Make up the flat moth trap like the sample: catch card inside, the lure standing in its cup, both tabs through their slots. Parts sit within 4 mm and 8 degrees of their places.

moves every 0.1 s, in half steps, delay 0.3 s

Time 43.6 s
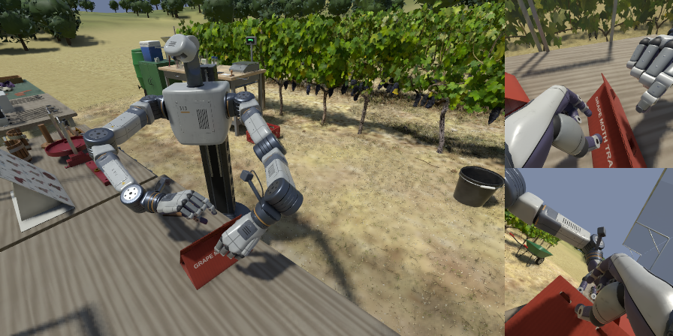C532 R456614375575564482561423482026t515518625i515575625m507544574r490540566l479539560e353584442 L473624358461585535564498577024t516480624i515426626m506456574r490460566l479461560e508596437

R450470511510500506500 L549458524486500489500
R474484507 L526478514
R492496502502498501500
hold
R501502498
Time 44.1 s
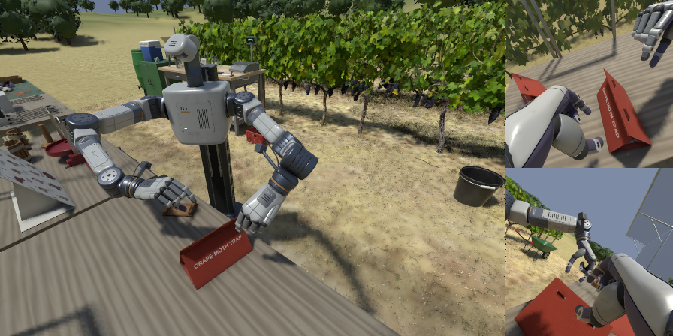C532 R443605379571570487566429476028t515517625i515576625m507544574r490540566l479539560e340571446 L488612365471593522564502577028t515483624i515424626m506456574r490460566l479461560e525598446

hold
L500498500
hold
hold
hold
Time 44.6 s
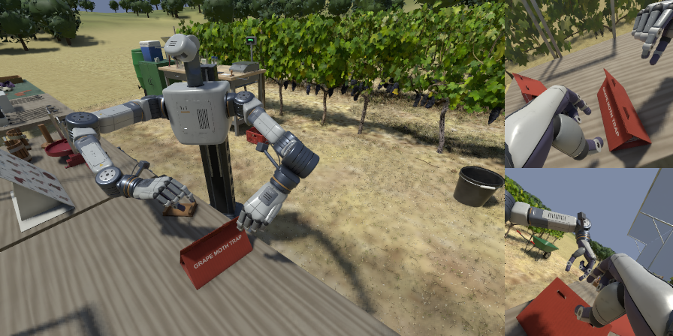C532 R442605379570570487566429477028t515517625i515576625m507544574r490540566l479539560e339570446 L488612365470593522564502577028t516483624i515424626m506456574r490460566l479461560e526598447

hold
hold
hold
hold
hold
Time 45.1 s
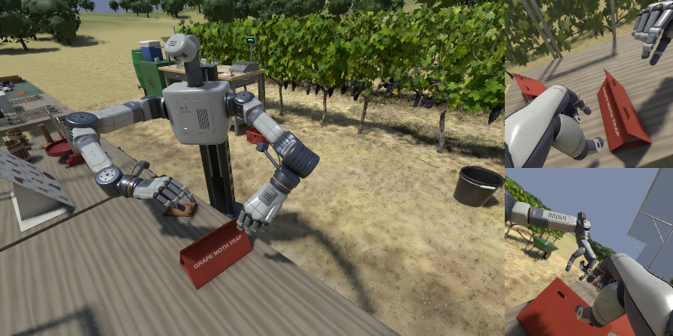C532 R442605379570570487566429477028t515517625i515576625m507544574r490540566l479539560e339570446 L488612365470593522564502577028t516483624i515424626m506456574r490460566l479461560e526598446

hold
hold
hold
hold
hold
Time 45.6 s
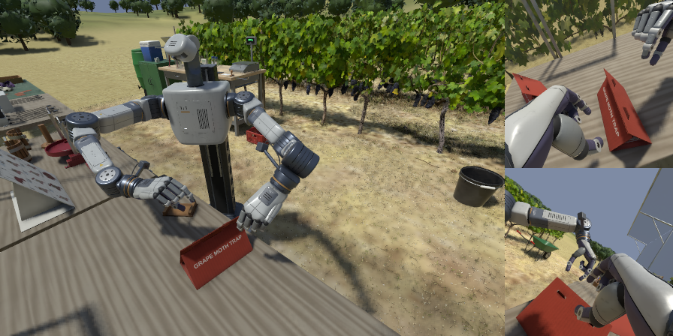C532 R442606379570570487566429477028t515517625i515576625m507544574r490540566l479539560e339570446 L488612365470593522564502577028t516483624i515424626m506456574r490460566l479461560e526598446

done
